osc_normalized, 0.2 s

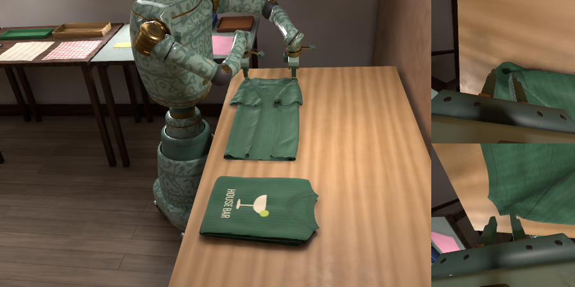R 242 236 60, -11 34 -93, 28 -89 -36, 28. L 461 301 59, -10 33 -94, 28 -90 -35, 26. Base. Camera 1085 -1557 993, -42 71 -56, 89 45 -10

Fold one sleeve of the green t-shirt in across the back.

[0.013, -0.042, 0.068, -0.059, -0.023, 0.000, 0.49, 0.012, -0.040, 0.064, -0.054, -0.014, -0.002, 0.53, 0.000, 0.000, 0.000]
